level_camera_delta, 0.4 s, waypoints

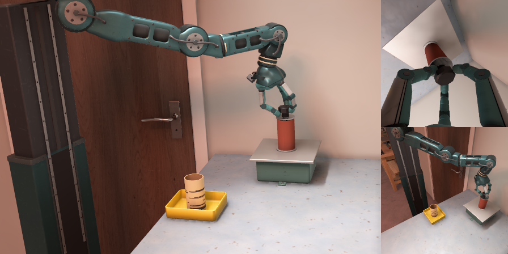R 263 469 1701, 38 92 5, 92 -39 10, 37, tips 0 -25 151, 24 14 152, -23 13 152. Base. Camera 1570, -2 28 96, 100 8 0

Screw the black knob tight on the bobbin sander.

R500497502512612503485t500512495i479489490m521488490 B500500500
